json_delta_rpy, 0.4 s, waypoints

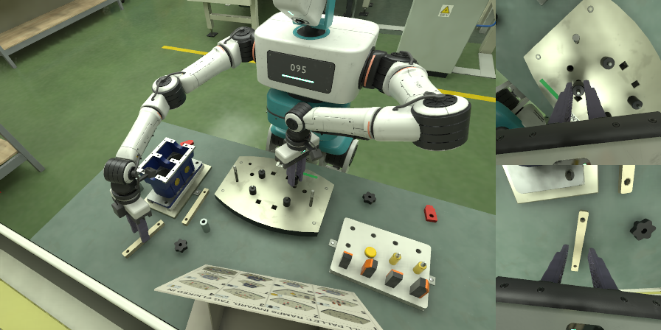R 681 -276 45, 20 -4 -98, 18 98 0, 42. L 295 73 84, 0 0 -100, 91 -42 0, 23. Base. Camera 818 277 796, -53 -39 -75, -51 85 -8

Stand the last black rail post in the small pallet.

{"right": {"position": {"x": 0.0, "y": 0.0, "z": -20.7}}, "left": {"position": {"x": 0.4, "y": 0.1, "z": -20.5}, "rotation": {"roll": 0.0, "pitch": -0.1, "yaw": 0.1}, "grip": 0.01}}
